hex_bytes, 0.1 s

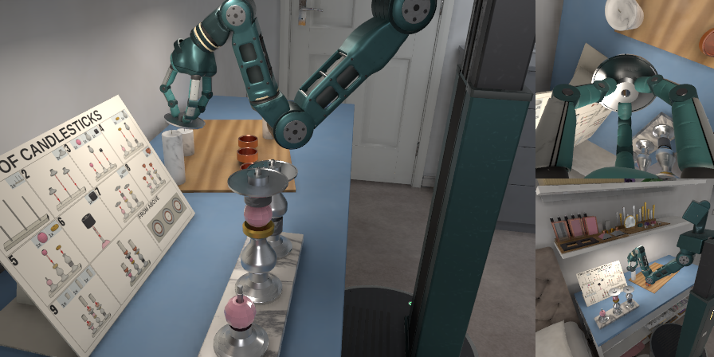R -176 312 935, -23 97 -2, 95 22 -21, 25, tips 0 -20 152, 19 11 152, -18 10 152. Base. Camera 1285, 0 45 89, 100 -1 0

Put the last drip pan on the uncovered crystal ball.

6D781C8057DC7ED77BED6800800800800800800800800800800800800
